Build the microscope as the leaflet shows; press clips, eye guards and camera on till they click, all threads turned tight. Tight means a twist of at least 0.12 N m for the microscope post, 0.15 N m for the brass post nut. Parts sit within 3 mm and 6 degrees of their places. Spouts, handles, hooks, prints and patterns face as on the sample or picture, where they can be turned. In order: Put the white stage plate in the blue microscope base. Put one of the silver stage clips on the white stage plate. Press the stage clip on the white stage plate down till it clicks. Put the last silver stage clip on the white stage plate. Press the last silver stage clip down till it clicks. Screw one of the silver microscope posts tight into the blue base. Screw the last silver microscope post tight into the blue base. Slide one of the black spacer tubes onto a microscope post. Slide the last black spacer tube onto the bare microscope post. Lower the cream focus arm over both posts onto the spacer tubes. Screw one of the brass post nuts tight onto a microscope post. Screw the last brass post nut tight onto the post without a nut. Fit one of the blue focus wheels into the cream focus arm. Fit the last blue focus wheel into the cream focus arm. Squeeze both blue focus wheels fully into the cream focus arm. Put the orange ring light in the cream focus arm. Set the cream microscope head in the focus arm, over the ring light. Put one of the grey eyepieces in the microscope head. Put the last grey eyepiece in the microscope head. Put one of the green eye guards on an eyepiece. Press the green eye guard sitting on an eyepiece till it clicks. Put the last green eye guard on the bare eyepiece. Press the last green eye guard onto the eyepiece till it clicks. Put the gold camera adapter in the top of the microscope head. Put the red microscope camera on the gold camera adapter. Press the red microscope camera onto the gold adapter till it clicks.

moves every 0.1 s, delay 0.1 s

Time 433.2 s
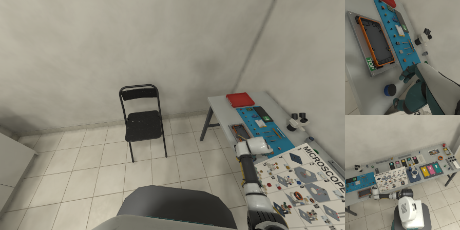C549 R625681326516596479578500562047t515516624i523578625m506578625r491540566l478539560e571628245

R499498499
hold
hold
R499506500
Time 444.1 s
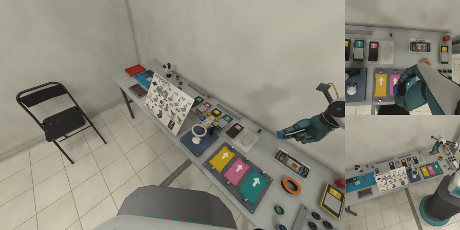C549 R616613320432573503572567517027t516524625i524566625m506566625r490541560l478540554e623575235

B490490492
B492492494
B494494495
B496496497
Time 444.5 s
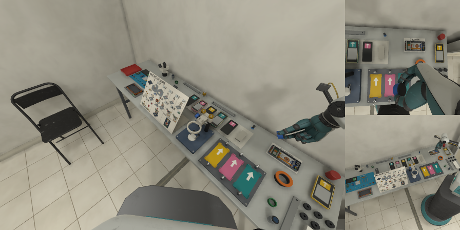C549 R616613320432573503572567517027t516524625i524566625m506566625r490541560l478540554e624575234

hold
hold
hold
R490507508500503504500t500509498m500496498r500501499
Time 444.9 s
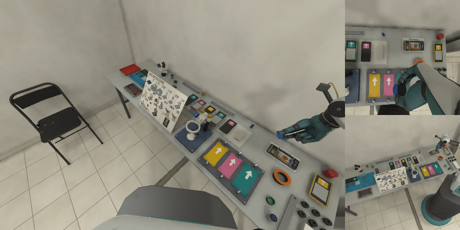C549 R616613320432573503572567517027t516524625i524566625m506566625r490541560l478540554e624575234

R481515514501506508500t501513497i499494499m500493498r500501498l500501499
R471525521501508513500t501516496i499493498m500492497l500501498
R467528524501510514500i499492498r500501498
R463531527501511516500r500501498
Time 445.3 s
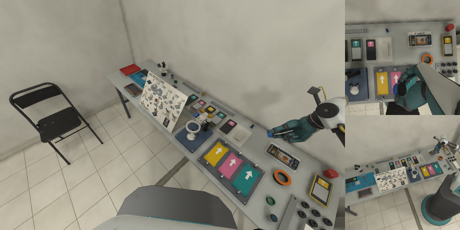C549 R607621327423562511563577511025t516525624i524565625m507566625r490542558l478541552e617591240

R463531527501511516500
R463531527502511516500
R463531526502511516500
R462531526502511516500
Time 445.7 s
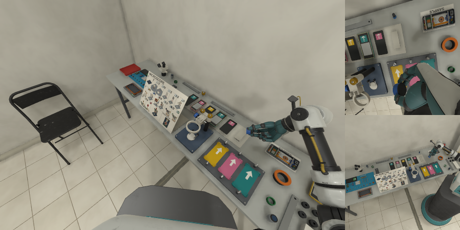C549 R593633338414544524546588504025t516525624i524565625m507566625r490543557l478541552e605606247

R463531526501511516500
R463531526501511516500
R463531526501511516500
R462531526502511516500
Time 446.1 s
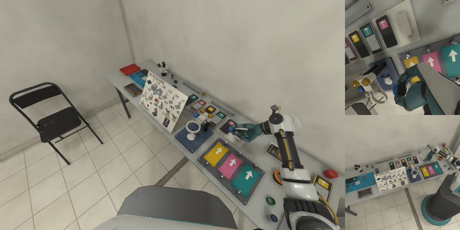C549 R579645349410524537526597500025t516525624i524565625m507566625r490543557l478541552e591617252

R463530525502512515500
R465528523501511514500
R468525520501509513500
R475519516501507510500
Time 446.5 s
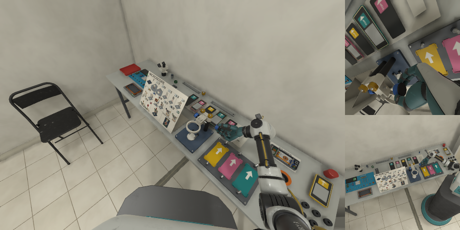C549 R566655359413506549507600500025t516525624i524565625m507566625r490543557l478541552e579622256

R483513511501505507500
R491506506500503503500
hold
R499499499500501500500
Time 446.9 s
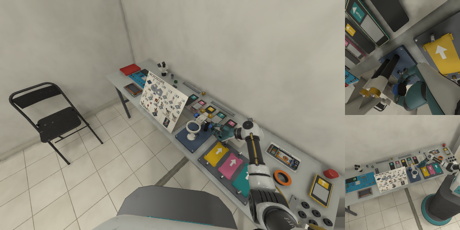C549 R562659362415500553500600500025t516525624i524565625m507566625r490543557l478541552e575623258

hold
hold
hold
R495498504
R491497508
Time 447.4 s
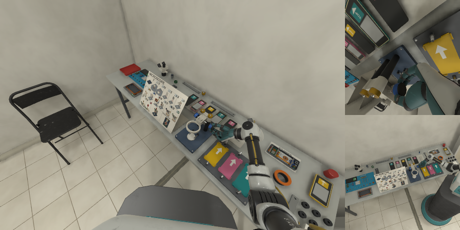C549 R562659362416500554500600500025t516525624i524565625m507566625r490543557l478541552e575623258

R488497509
R490498507500499500500
R494498504
hold
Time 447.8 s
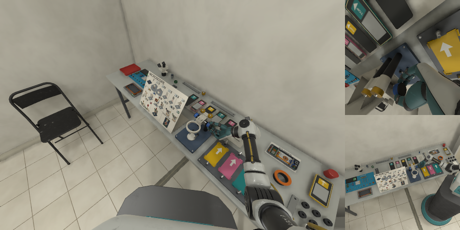C549 R558659365415500553500600500025t516525624i524565625m507566625r490543557l478541552e572623262

hold
hold
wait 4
R498498498500501500500
R498497499500502499500
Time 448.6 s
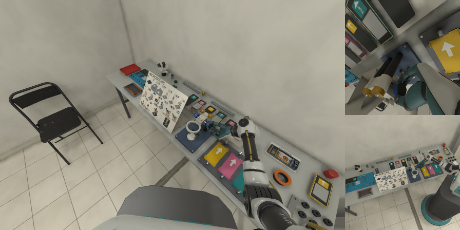C549 R558659365415500553500600500025t516525624i524565625m507566625r490543557l478541552e572623261

R497497500
R496497502500501499500
R496498502
R496498502
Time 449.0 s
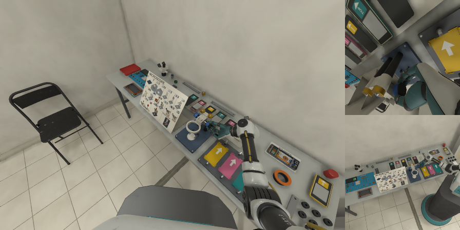C549 R557659366416501555501600500025t516525624i524565625m507566625r490543557l478541552e571624261

R497499502
R497499502
R497498502
R497498502
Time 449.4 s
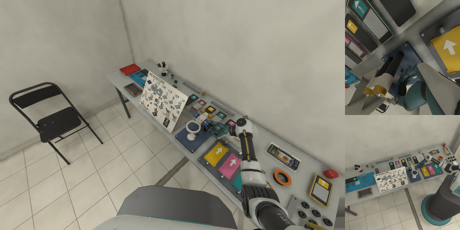C549 R556659367416501555501600500025t515525624i524565625m507565625r490543557l478541552e570623262

R499498499
hold
hold
hold
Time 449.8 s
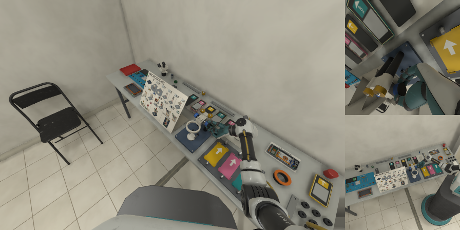C549 R556659367416501555501600500025t516525624i524565625m507565625r490543557l478541552e570624262

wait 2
R499498500499500500500t502519495i499492498m499490497
Rt503530489i498486496m499485494
R499498501t504536485i498483494m499482492
R498498501t504537485i497482494
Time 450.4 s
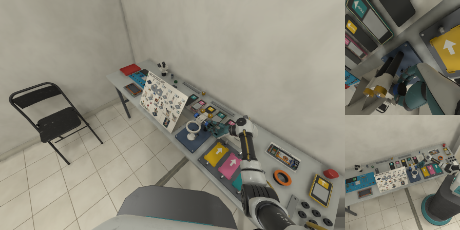C549 R557659367416501555501600499024t516526624i524564625m506565625r490543557l478541552e570623262

R497499502m499481492l500501499
R496499503m499481491
R494499505
R493498505
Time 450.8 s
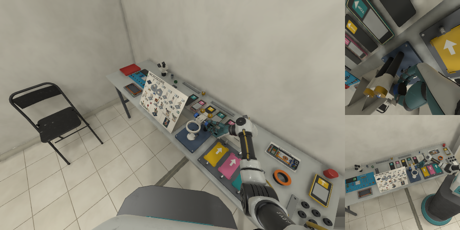C549 R556659368416501555501600499023t516526624i523564625m506565625r490543556l478542551e569623264

hold
R494498504
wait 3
R496498502t502520495i499491498m499491497
R498498500t499500500i500499500m500499500
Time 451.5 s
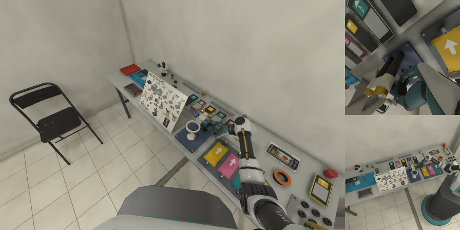C549 R556659368416502555501600499024t516526624i523564625m506565625r490543556l478542551e569623264

R501499498t500498500i500502500m500502500
R503498495t500496500i500504500m501504500
R506498492
R508498489
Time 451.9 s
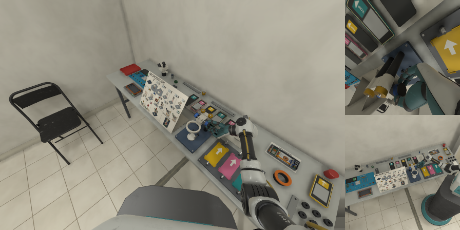C549 R557659366416501555501600499031t515522625i524568626m507569625r490543556l478542551e571623262

R506498491
Rt500501500m500499500r500499502l500499501
Rt500502500r500498504l501498505
R499499500t500503500m499500500r500499503l500499503
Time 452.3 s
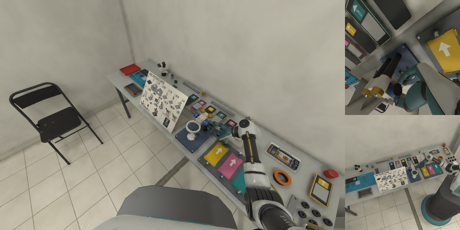C549 R559659364416501555501600499032t515522625i524568626m507568625r490542558l478541552e572624260

Rr500497504l501498505
R499498499500502500500t500512500i500493500m500489501r500499506l501499505
R499497497500507500500t500512500
R498496496500511500500t500511500i500493500m500493500r500501504
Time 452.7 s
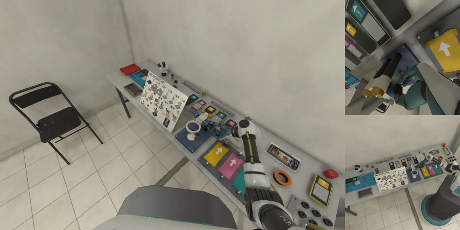C549 R559659364418502557501600498017t515531625i524564626m506563627r490540565l479539559e572624258

R497495496501513500500t500505500i500494500m500499499l500500501
R497495496501513500500t500504498i500495499m500495498
R497495496501512501500t500506497i499494498m500494498r500500498l500500499
R497496498501510501500t499500500i500499500m500498500r499500500l500499500
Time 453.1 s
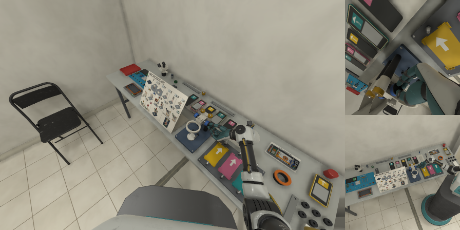C549 R559657363429501570500600499003t516538623i523557625m506556625r490540566l479539559e569628251

R497498501
R496499503500502500500m500502501r500500501l500500501
R495498504
R494498504
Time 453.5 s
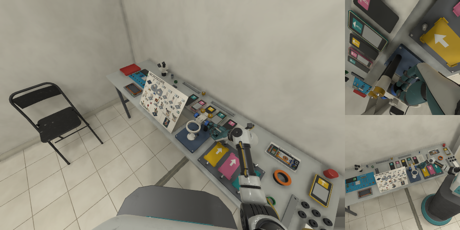C549 R559657364432501574500600499005t515536624i524557626m506556625r490540566l478539560e567629250

R493497505
R492497507m500502501
R491496508i500500499
R490496509t501500500
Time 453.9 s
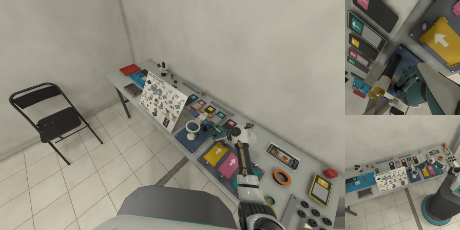C549 R557658365432501574500600499005t514536624i524557625m506557625r490540566l478539560e565629251

R489496509
R488496510
R488496510m500503502
R488496510i500500501
